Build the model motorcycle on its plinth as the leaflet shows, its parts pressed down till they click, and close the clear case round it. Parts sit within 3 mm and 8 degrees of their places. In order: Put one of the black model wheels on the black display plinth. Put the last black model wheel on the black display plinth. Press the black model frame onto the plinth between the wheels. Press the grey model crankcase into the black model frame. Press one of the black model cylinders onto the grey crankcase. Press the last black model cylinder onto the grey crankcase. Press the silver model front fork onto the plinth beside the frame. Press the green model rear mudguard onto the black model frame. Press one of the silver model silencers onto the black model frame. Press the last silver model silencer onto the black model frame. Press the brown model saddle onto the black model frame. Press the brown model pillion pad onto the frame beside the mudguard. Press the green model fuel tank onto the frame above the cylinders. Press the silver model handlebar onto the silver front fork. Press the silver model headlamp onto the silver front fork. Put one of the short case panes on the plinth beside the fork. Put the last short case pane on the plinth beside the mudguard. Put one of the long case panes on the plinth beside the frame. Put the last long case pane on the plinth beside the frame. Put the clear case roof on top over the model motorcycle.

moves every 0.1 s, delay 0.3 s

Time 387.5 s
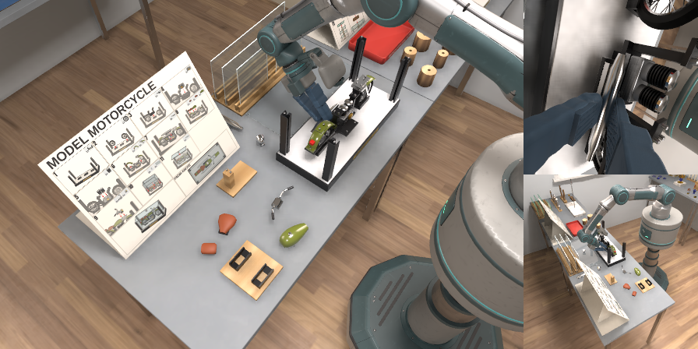C556 R539721438553573456556431454012e558612418

R501502498
R501501498
R501500498
R501499498
hold
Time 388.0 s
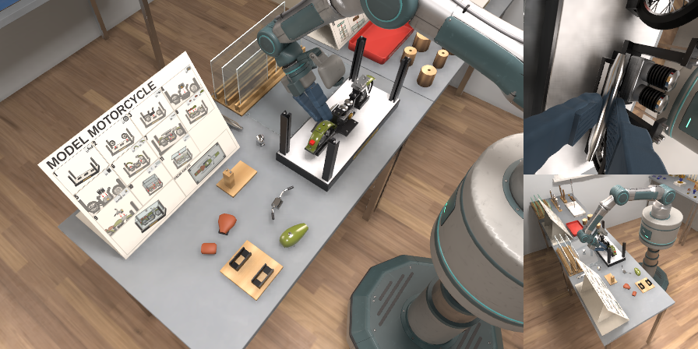C556 R539721438553572456556431454012e557612418

R501498498
hold
hold
R501499498
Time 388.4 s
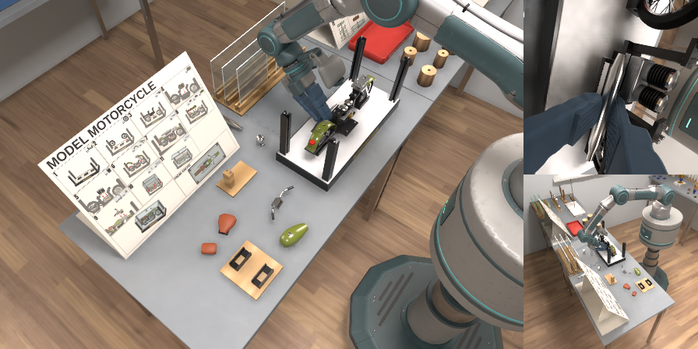C556 R539721438553573456556431454012e558612418

R501500498500500500514
R501500498500500500510
hold
hold
hold
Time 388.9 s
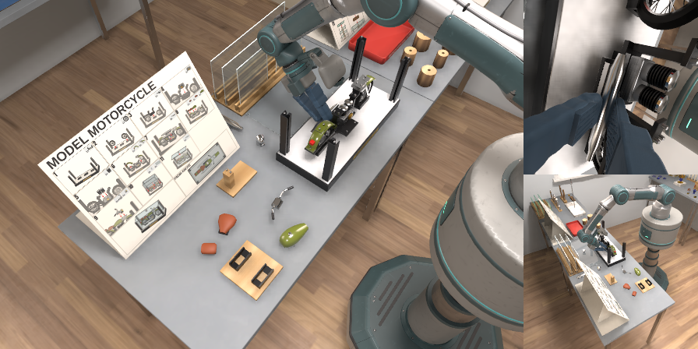C556 R539721438553573456557431454012e558612417

R501497500
R500495500
R497488503500500500500
R493481505
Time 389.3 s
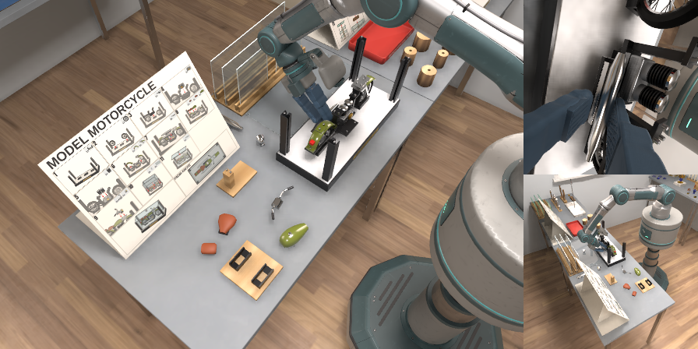C556 R540721438553573456556431454022e558612417

R494470504
R498460501
R500449500
R501443500
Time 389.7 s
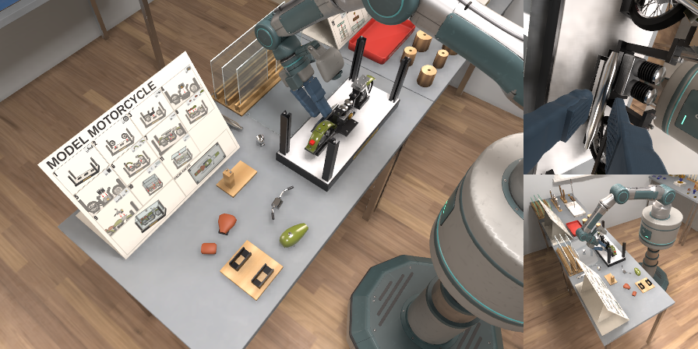C556 R538715440553573456556431454022e558610417

R500442500
R500447499
R501458499
R501470499
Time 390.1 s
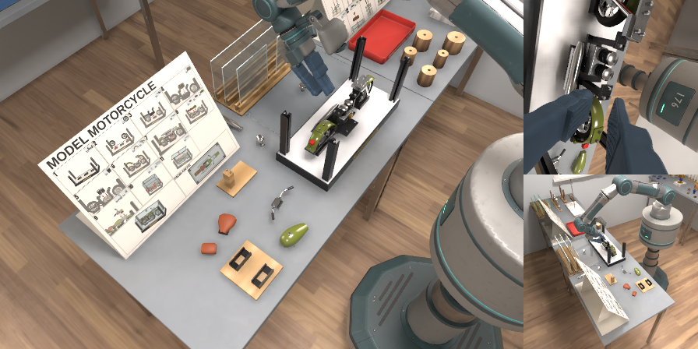C556 R537694440553573456557432454022e561596415

R501484499
hold
hold
hold
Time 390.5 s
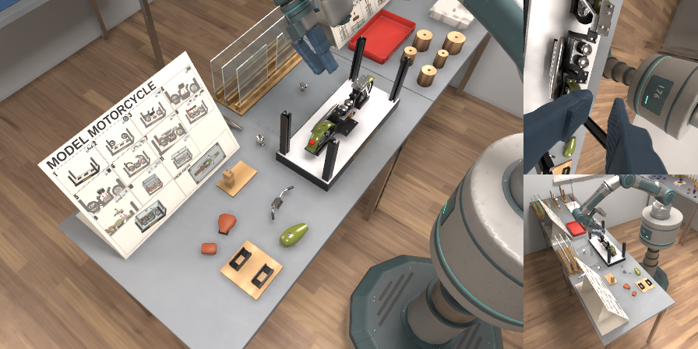C556 R537678440553573456557432454022e564586411

hold
B500503500
B500512500
B500525500
B499538500
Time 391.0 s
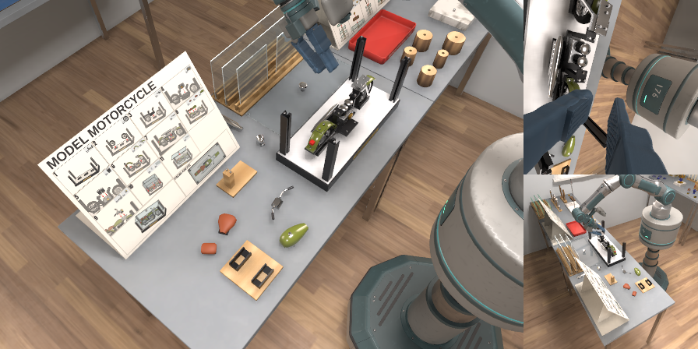C556 R537678440553573456556431454022e564585411

B499548500
R500498498 B499556500
B500562500
B499564500
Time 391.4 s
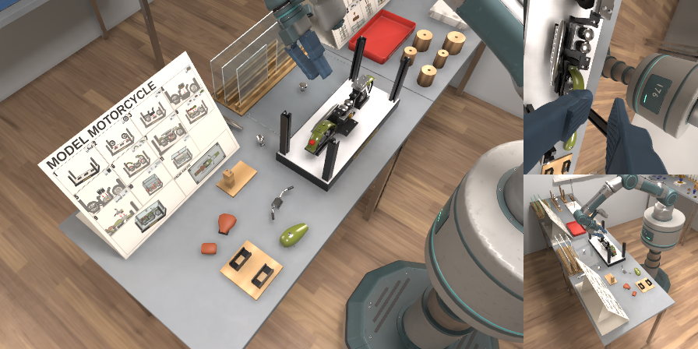C556 R532678433553572456556431454022e558585404

B499563500
B499559500
B500552500
B500542500
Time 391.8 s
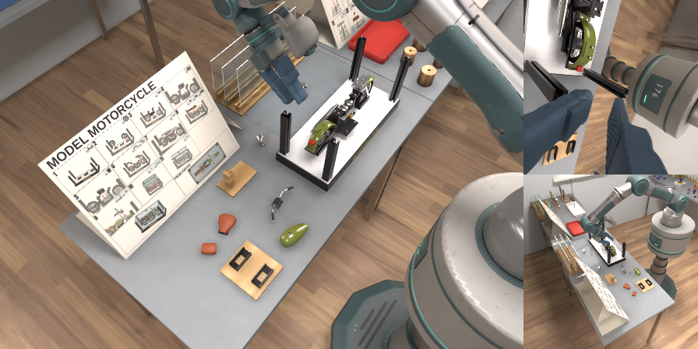C556 R515677413553572456556431454022e542585384

B499530500
B499517500
hold
hold
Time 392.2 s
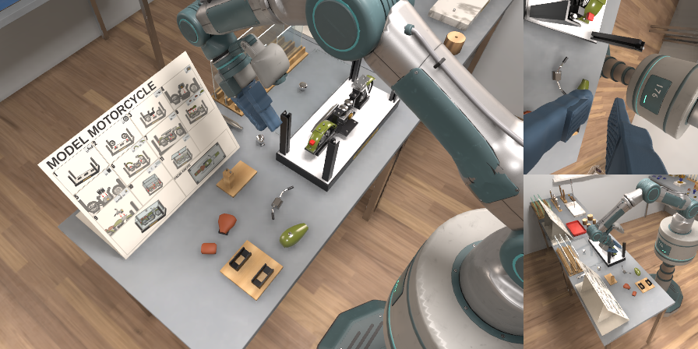C556 R501677395553573456556431454022e528585366

hold
hold
hold
hold
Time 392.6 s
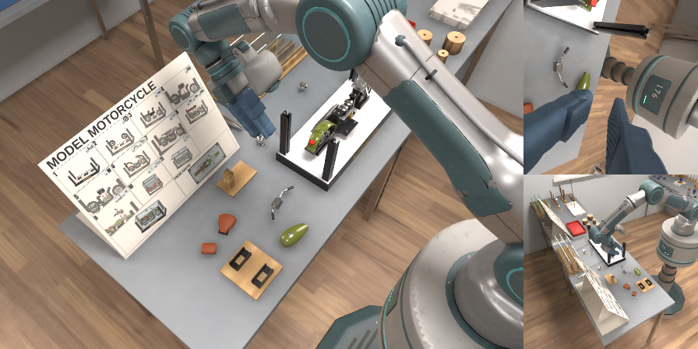C556 R499677392553573456556431454022e526585363

hold
R492503500500506505512
R482508501500514512500
R470514504500524519500
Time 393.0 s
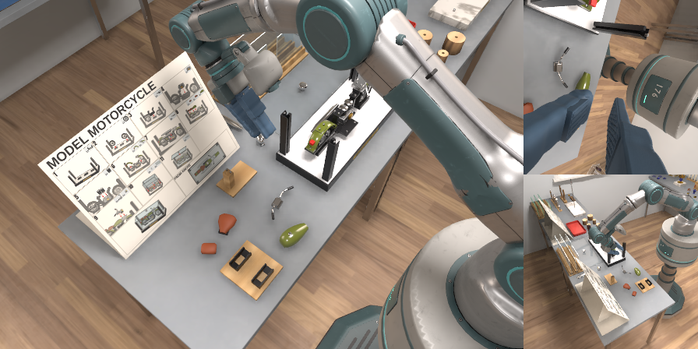C556 R499677392553572456556431454022e526585363

R459517509501533524500
R456518519502538524500
R458516529504540522500
R464516540504542518500
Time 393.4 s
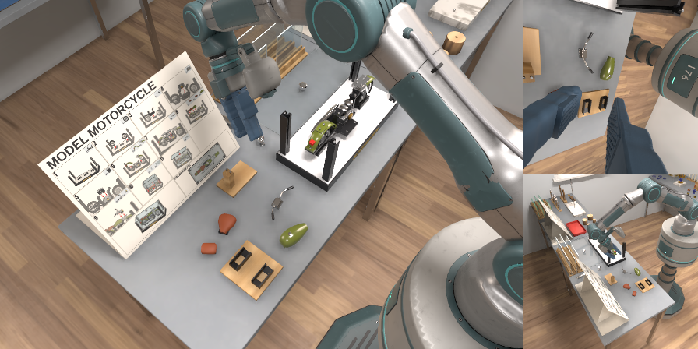C556 R489682393525580446555442440034e529585366

R471515548504544515500
R482515556504544512500
R493514561504544509500
R505517561504542506500
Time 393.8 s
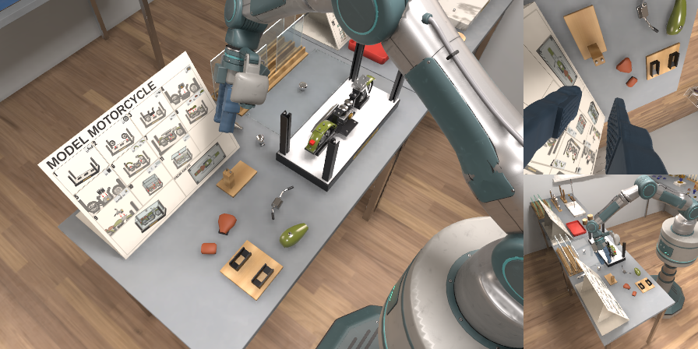C556 R472690407471582451526458413034e537585373

R514521558503540504500
R518529550502534502500
R519537541502527501500
R514543527502519501500
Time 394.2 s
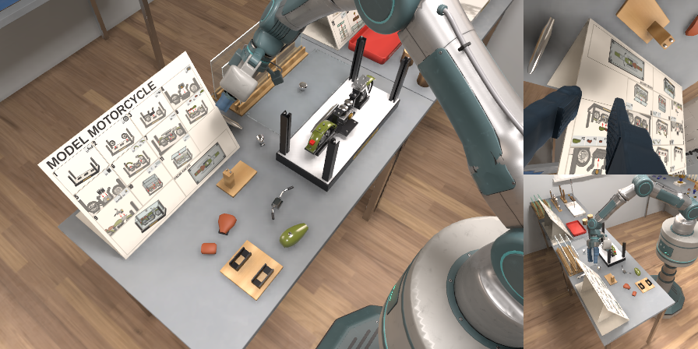C556 R471697432441579483474462411034e545586379

R509545514502511500500
R504539505501505500500
R501529501
R501515499
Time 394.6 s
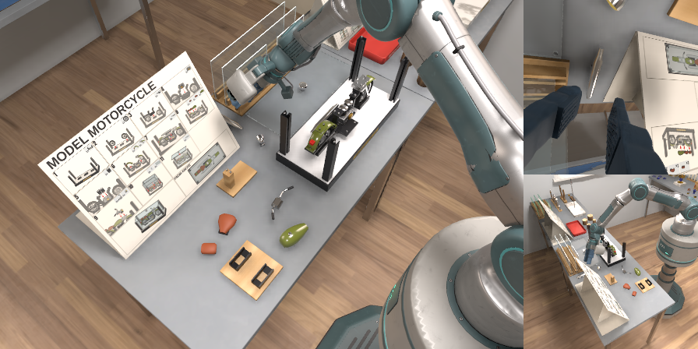C556 R477714448437578505447462425034e548594385

hold
hold
R500499499
hold
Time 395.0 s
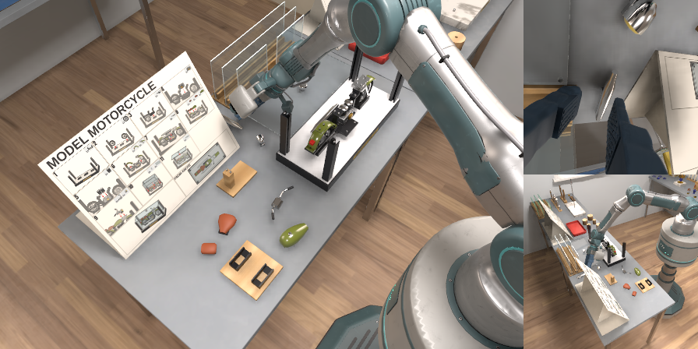C556 R477724449437578507445462426034e547604388

R499500498501500499486
R492506498504499496500
R485514498506498493500
R481520499506498493500
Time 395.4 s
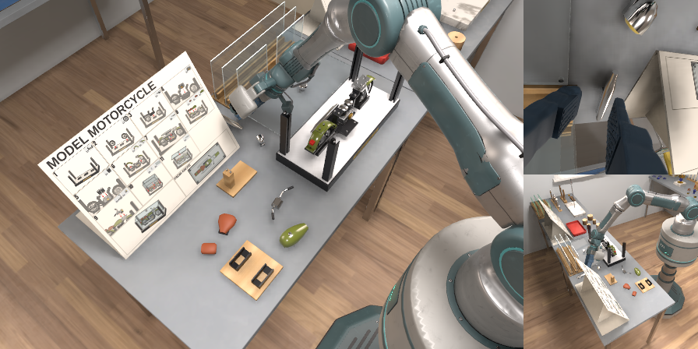C556 R477725449438578507445463426034e547604388

R482521501504499495500
R489516502
R494509502
R499502501501500500500
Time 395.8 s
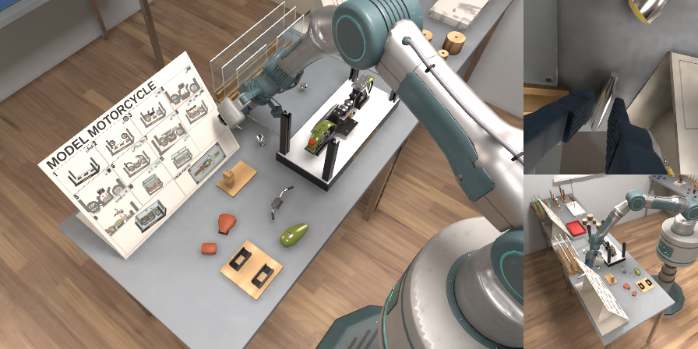C556 R471732449444582512444473422020e541608386

hold
hold
R500500498500500500486
hold
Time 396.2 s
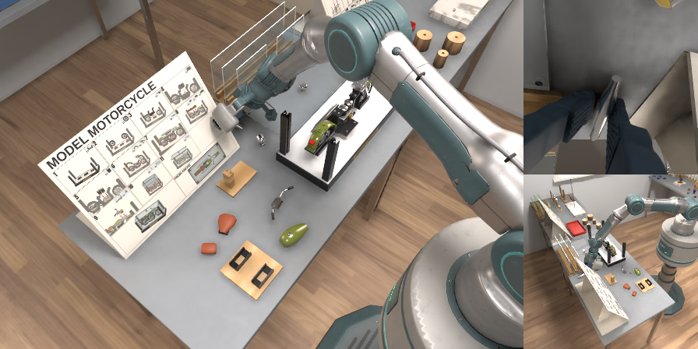C556 R468735450446583512443475422020e539614386

hold
hold
hold
hold
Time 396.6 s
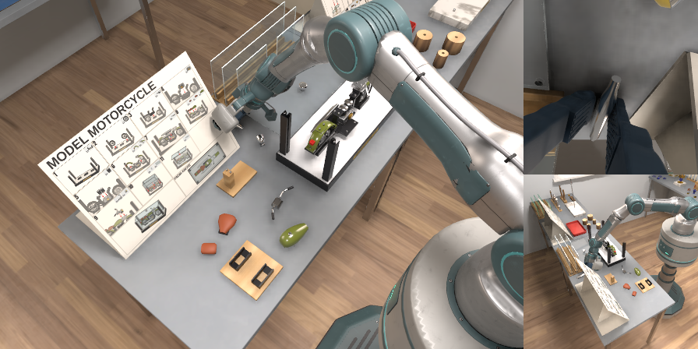C556 R468736450446583512443475422014e539614386

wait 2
R500486499
R500471499
R500454499
R501445498
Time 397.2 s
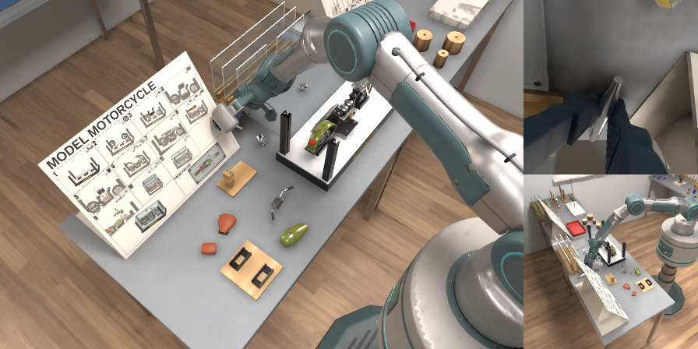C556 R468735450446583512443475422014e539614386

R500438498
R500437498
R500437499
R500438499
